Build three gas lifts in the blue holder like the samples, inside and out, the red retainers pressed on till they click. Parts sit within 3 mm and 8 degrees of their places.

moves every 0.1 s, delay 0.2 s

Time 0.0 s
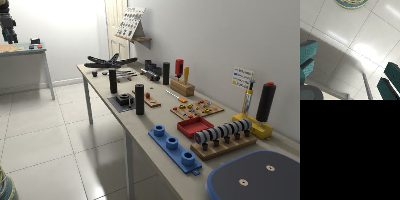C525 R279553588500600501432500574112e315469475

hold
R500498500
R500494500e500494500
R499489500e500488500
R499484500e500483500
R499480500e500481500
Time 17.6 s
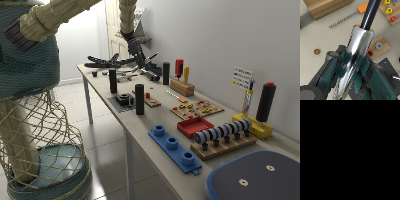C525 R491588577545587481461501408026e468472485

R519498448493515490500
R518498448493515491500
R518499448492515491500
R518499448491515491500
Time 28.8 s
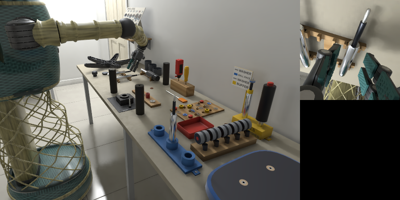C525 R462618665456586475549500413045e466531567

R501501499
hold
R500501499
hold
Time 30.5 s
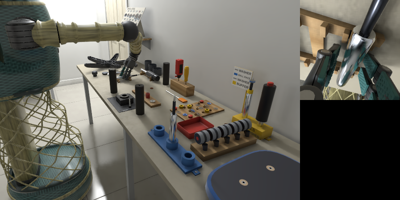C525 R446633655456587475549500413045e470535559

R500500500500500500460
R500500500500500500460
R500500500500500500460
R500499500500500500468
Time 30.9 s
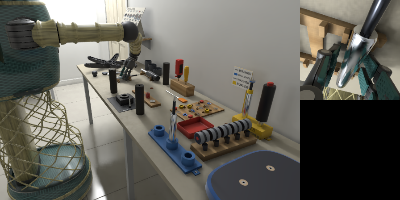C525 R446633655456587475549500413031e470535559

hold
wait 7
R500485500
R502472497
R510467485500501499500
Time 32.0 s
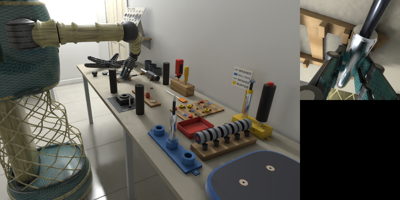C525 R446631655456587475549500413027e470534558

R519469473501502498500
R525473464502504497500
R524477460503505495500
R522478458503506493500
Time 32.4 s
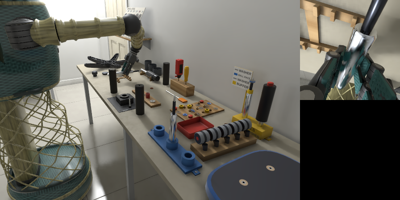C525 R453618645459589479546500411027e475522545

R522478456503507491500
R523478455504509490500
R523478455504510489500
R522479455503509489500e500471445
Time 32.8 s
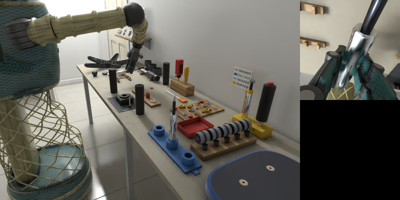C525 R463609625470595488536500407027e480508521

R521479457503509489500
R521479457503509489500
R521478456502509489500
R521478456501510488500
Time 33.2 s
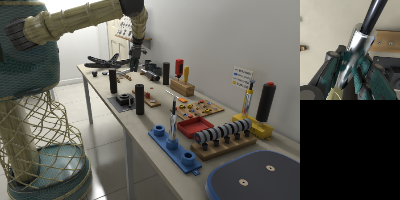C525 R473601606486599498522501402027e478495497

R522478456501510488500
R522479456500509488500e486481455
R522479456500509488500e485485457
R522479456500510488500e482482460
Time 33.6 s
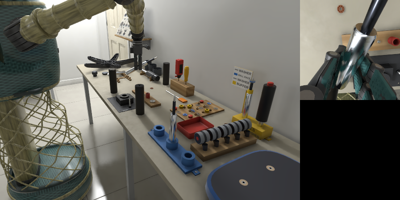C525 R483591585504600501507500400027e472484475

R521478456499510488500e481484461
R521478456498509488500
R522479455498509488500
R520479455498510488500
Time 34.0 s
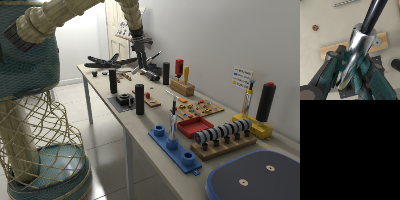C525 R492582566523597499492500400027e464478457

R517480454497510488500
R515482452496510488500
R513484450496510488500
R512488449496510488500e481505465
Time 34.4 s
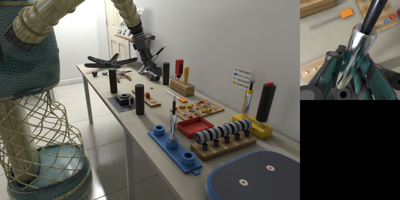C525 R500574545539592492478501403027e455475441

R512491449495510488500e483509467
R511495448494510488500
R510498447494510488500
R508502447494510489500
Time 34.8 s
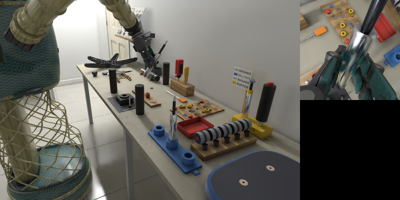C525 R505571522553582480463501407027e446479425

R508505447493510489500
R507510448493510489500
R505513449493510489500
R504516450492510490500
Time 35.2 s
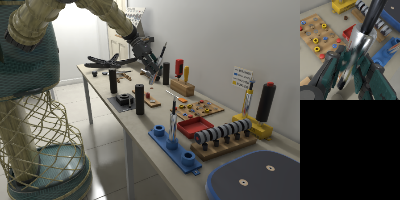C525 R509574498562570465450501413027e439487412

R503519451492510491500
R502523452493509492500
R501525453493507493500
R501527455494505494500
